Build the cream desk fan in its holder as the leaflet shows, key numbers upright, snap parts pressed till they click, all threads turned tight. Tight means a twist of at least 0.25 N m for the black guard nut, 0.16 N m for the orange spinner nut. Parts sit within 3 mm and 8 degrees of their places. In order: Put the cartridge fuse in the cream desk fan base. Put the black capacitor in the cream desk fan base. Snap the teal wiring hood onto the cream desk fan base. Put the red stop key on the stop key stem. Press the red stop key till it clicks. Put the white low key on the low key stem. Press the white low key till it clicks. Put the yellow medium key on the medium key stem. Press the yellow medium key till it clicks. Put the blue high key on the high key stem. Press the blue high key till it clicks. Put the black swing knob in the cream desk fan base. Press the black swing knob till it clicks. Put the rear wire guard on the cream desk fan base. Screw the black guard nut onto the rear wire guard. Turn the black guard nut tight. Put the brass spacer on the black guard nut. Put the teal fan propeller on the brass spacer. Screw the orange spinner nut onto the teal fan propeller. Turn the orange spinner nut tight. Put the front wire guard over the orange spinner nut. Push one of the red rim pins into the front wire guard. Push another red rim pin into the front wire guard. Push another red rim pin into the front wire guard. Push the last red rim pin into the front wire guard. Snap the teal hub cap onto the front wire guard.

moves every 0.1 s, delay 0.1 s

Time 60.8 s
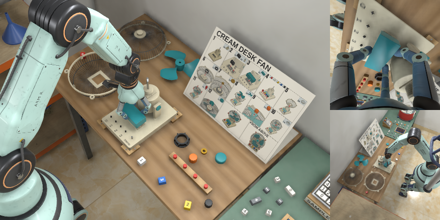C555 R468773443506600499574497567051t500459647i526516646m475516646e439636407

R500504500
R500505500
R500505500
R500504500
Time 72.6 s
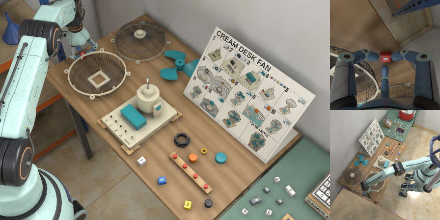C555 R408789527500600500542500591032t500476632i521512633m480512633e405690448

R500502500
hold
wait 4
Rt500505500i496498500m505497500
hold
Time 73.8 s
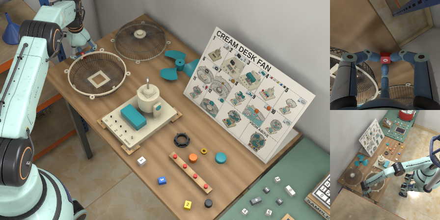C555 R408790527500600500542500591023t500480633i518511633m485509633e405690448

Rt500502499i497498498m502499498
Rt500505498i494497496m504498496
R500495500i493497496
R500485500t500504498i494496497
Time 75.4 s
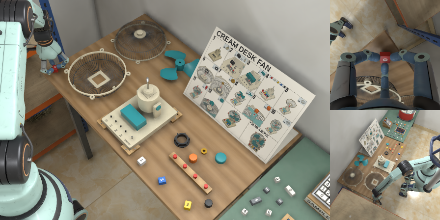C555 R382789506500600500542500591022t500480633i518511633m487507632e393668442

R500503500
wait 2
Rt500505497i494495496m504499498
Ri493494495m505498498
Rt500506497
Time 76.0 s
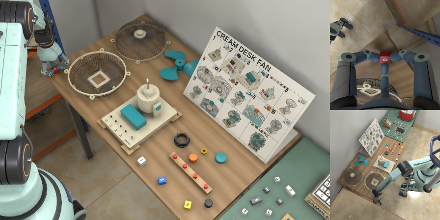C555 R382790506500600500542500591022t500479633i518511633m487507632e393669443

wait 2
R500500500t500503499i496497498m503499499
Rt500500499i499500500m501500500
Rt500498500i502501500m498501500
R500498500500499500500t500495500i504502500m496502500
R500493500500498500500t500496500
R500488500500495500500t500498500i502501500m494504500
R500489500500484500500
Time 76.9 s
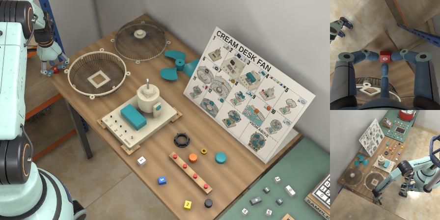C555 R382788506500600500541500591029t500476633i521512633m484509633e393668442

R500491500500473500500t500501500
R500494500500471500500i499499499m498501500
R500495501500475500500
R500496501500484500500
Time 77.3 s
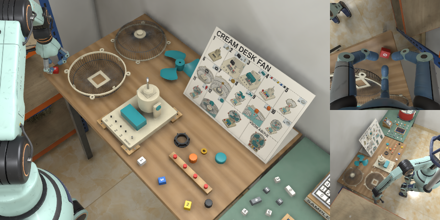C555 R382784506500600500509500600032t500476633i521512633m480512633e393665441

R500498501500491500500
R500499500500496500500
hold
R500500500500500500500
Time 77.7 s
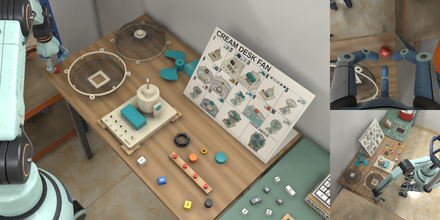C555 R382783506500600500492500600032t500476633i521512632m479512633e393664441

hold
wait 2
R500505499
R500510499
R500513499
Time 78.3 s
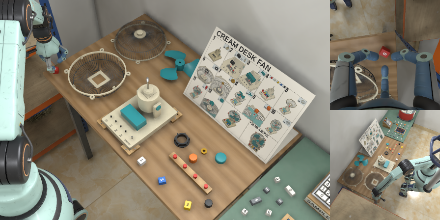C555 R382784506500600500492500600032t500476633i521512632m479512633e393665441

R500513500
R500510500
R500505500
R500503500
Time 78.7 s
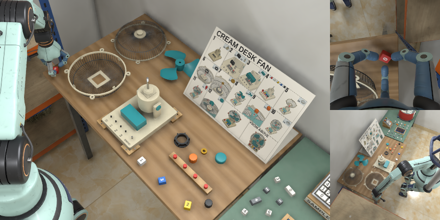C555 R382789506500600500492500600032t500476633i521512632m479512633e393668443

hold
hold
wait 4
Rt500505500i496498500m504498500
hold
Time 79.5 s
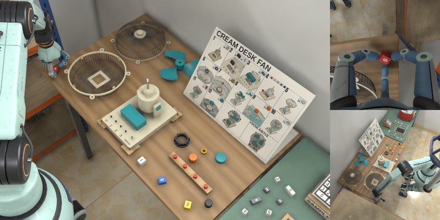C555 R382790506500600500492500600031t500476633i520512632m479512633e393669443

Rt500504500i496498500m504498500
Rt500504500i496498500m504498500
Ri496498500m504498500
Rt500504500i500500499m500500499
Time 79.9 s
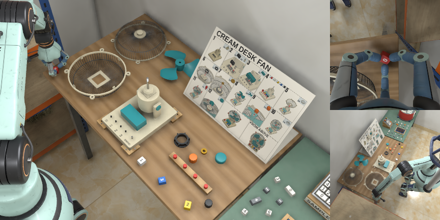C555 R382790506500600500492500600021t500483633i517510633m483509634e393669443

Rt500500499i497498498m503499498
Rt500502497i494497496m506497496
Rt500502497i492496495m508496495
Ri493497496m507496496
R500495500
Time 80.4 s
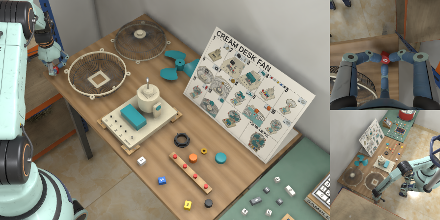C555 R382790506500600500492500600021t500483632i517509633m483509633e393669443

R500485500500501500500
R503473497500505500500
R509464491500509500500
R517464483500512500500m507497496
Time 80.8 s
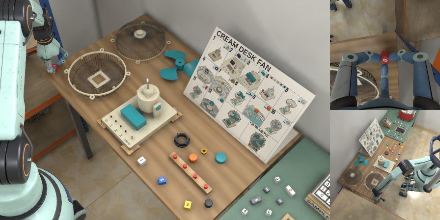C555 R383784506500600500495500600021t500483632i517508632m483509633e394664441

R526474474500513500500
R533483468500513500500
R536489465499513500500
R536495465499513500500
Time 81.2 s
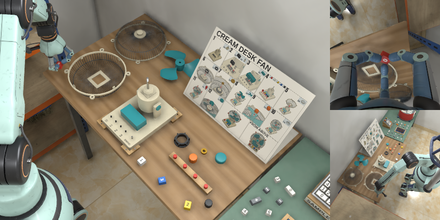C555 R393772495500600501514499599021t500483632i517508632m483508633e400649432

R536499464499513500500
R536500463499513500500
R536500464499513500500
R536501465499514499500
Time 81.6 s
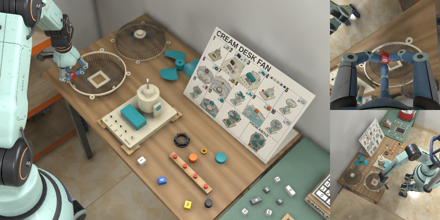C555 R409770479500600501534500594020t500483632i517508632m483508633e409640424

R537501464500514499500
R536501464500513500500
R536501464499513500500
R537503464499513499500
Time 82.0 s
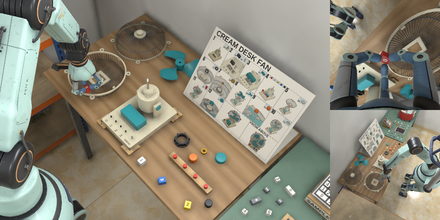C555 R425771464500600501552499585020t500483632i517508632m483508633e418635417

R536505464499513499500
R533509467500512500500
R528513473500511500500
R519515481499508499500
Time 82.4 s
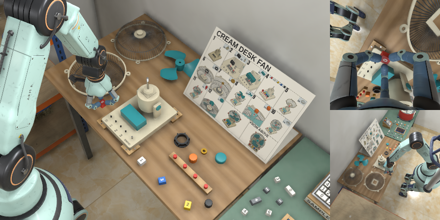C555 R440773449500600501568500574020t500483632i517508632m483508633e427633411

R508513491499504499500
R502509499
R500506500
R500503500
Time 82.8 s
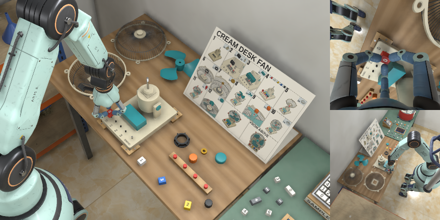C555 R445779444500600500573500568020t500483632i517508632m483508633e432636412

hold
hold
Rt500502499m508498495
hold
hold
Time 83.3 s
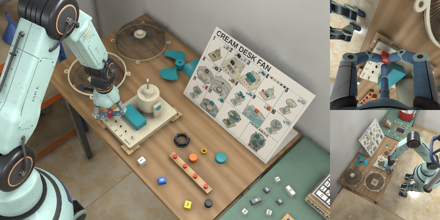C555 R445779444500600500573500568020t500483632i517508632m483508633e432636412

R500501501500501500500i492497496
R501502501
R501502501
R500503500m508498496
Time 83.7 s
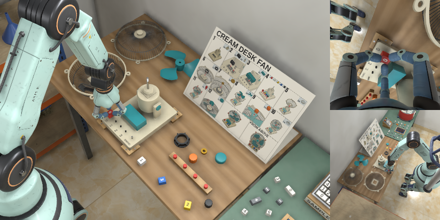C555 R445780444500600500574500568020t500483632i517508633m483508632e432637413

R500503500
R500503500
R500503500
R500503500i492497495
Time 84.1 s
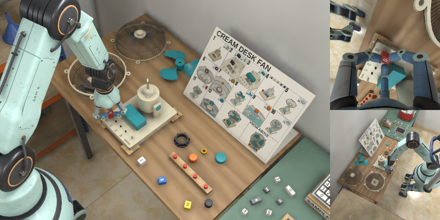C555 R446781444500600500574500568020t500483632i517508633m483509632e432638414

R500502500
hold
hold
Rt500502499i494498496m506498497
R500499500t500501500i498499499m502499499
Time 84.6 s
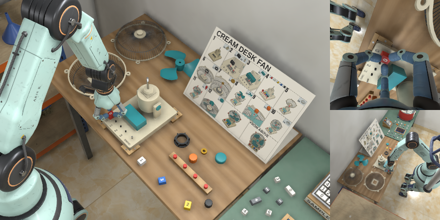C555 R446782444500600500574500568020t500483632i517508633m483508632e432638414

R500498500t500499500i501501500m499501500
R500497500t500497500i503501500m497502500
R500496500
R500495500t500497500i501501500m499501500
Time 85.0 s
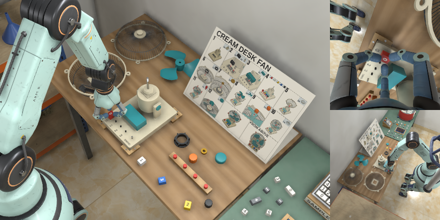C555 R446781444500600500574500568023t500482632i518509633m482509632e432638414

R500496500i500501500
Rt500499501
Ri500501500
hold
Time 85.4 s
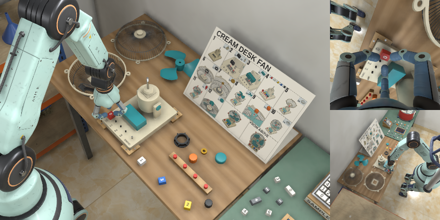C555 R446779444500600500574500568027t500479633i519510633m481510632e432637413

Rt500505500i495498500m504498500
hold
R500501500t500505500i495498500m504498500
Rt500499500i499500500m501500500
R500502500t500504497i493496495m507496496
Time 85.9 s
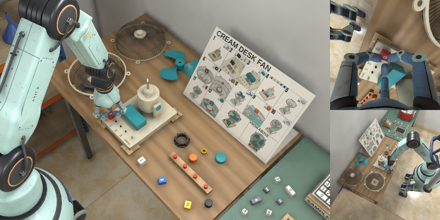C555 R446780444500600500574500568017t500484633i514508633m485508632e432637413

R500503500t500502500i498499500m503499500
R500503500t500506497i492495495m508496495
R500503500t500500501i501501502m499501502
R500503499i502501502
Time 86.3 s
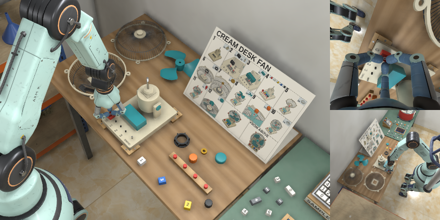C555 R446781444500600500574500568006t500488631i508505630m491505630e432637413

R500504499t500498502
R500504500
R500504501
R500505500i501501501
R500506500i502501501
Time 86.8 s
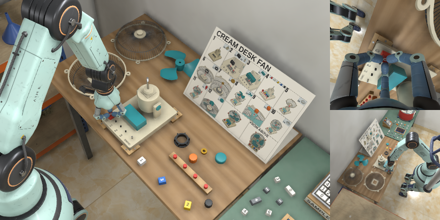C555 R446782444500600500574500568010t500487631i511506632m488507632e433638414

R500507500t500499502i502501502
R500508500
R500500500t500500501i499500500m501499500
Rt500503499i496497498m504497498
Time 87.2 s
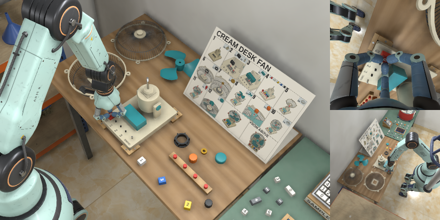C555 R446782444500600500574500568011t500487631i511507631m488507631e433639414

Rt500506497i492495495m508495495
hold
hold
hold
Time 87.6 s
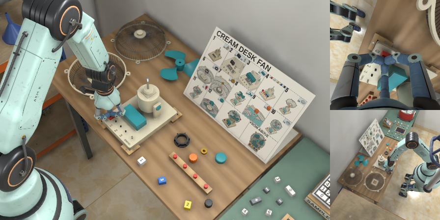C555 R446782444500600500574500568000t500491630i507503629m492503629e433639414

R500488500t500495503i505504504m495504504
R500475500i506504504
R500461500
R500453500
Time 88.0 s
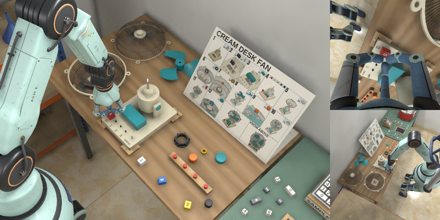C555 R446775444500600500574500568009t500487632i511506632m489506632e431635411

R500448500
R499447500
R500445500
R500445500
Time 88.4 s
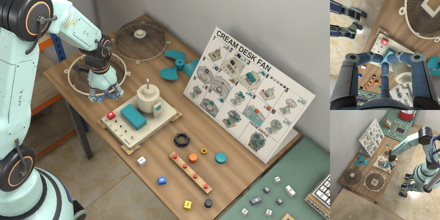C555 R446752444501600500574499568012t500486633i512507632m488507633e423622397

R500445500
R500446500
R500451501
R500456501
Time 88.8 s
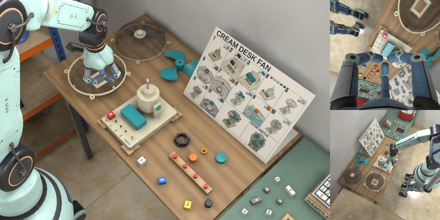C555 R446728444501600500574499568012t500486633i512507632m488507633e415614382

R500468501
R500480501
R500491501
R500498500
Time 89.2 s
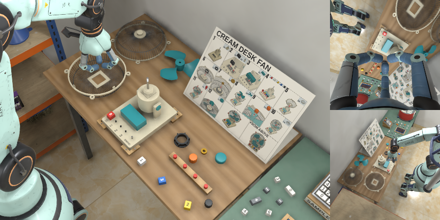C555 R446716444501600500574499568012t500486633i512507632m488507633e412612375

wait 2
B500501500
B501505500
B503510500
B505515500
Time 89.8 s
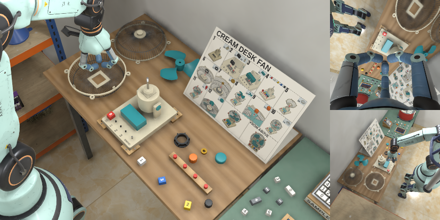C555 R445715445500600500574500567012t500486633i512507632m488507633e411612376

B506520500
B506525500
B507529500
B509532500
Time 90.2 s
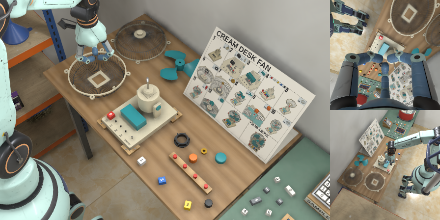C555 R441716454500600500574500567012t500486633i512507632m488507633e407612383

B510533500
B510535499
B510536499
B510537500
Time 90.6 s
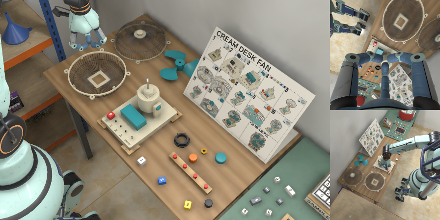C555 R434716467500600500574500567012t500486633i512507632m488507633e401612397

B509535500
B509534500
B509531500
B508529500
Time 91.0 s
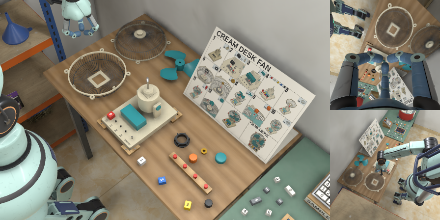C555 R426716482501600500574500567012t500486633i512507632m488507633e393612411

B507525500
B506520500
B504516500
B503512500
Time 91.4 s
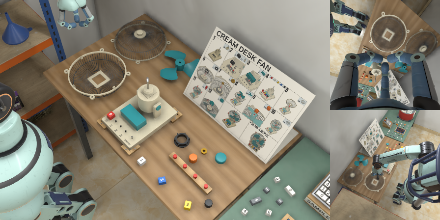C555 R421716491501600500574500567012t500486633i512507632m488507633e388612422

B501506500
hold
hold
hold
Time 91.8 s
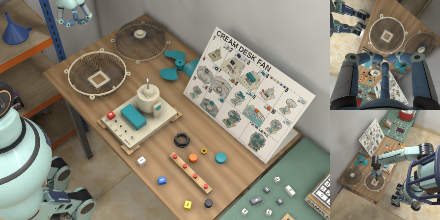C555 R420716493501600500574500567012t500486633i512507632m488507633e386612424

hold
hold
hold
hold
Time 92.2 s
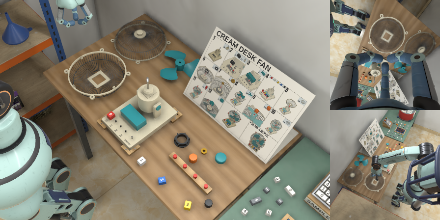C555 R420716493501600500574500567012t500486633i512507632m488507633e386612424

R505501492t500490500i509505500m491505500
R510504483
R517512472t500492500i507504500
R522521463
